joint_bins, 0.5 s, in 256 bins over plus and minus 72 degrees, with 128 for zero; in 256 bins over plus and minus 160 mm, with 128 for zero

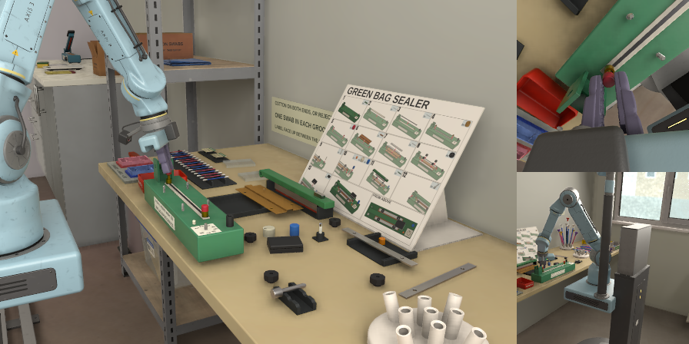R joints -51 26 -29 133 -4 20 54, 420 138 98, 20 -14 -97, -56 -83 0, 12. Torso joints 457. Base. Camera 79 -977 417, 44 85 -28, 89 -46 0

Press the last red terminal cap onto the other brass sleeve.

129 131 129 129 130 124 129 2 128 128 128 128
